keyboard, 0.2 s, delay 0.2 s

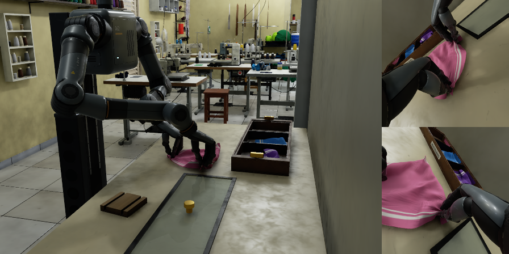R 37 468 1257, 0 100 0, 92 0 40, 0, tips 17 42 124, 24 56 124, 6 54 125, -13 49 121. L -79 484 1385, -1 100 0, -98 -1 20, 0, tips 16 -36 125, 24 -51 125, 6 -50 125, -13 -48 121. Base. Camera 501, 0 26 97, 100 1 0

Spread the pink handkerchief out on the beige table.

R> r3 w1 e1 L> d3 r3 w3 e1
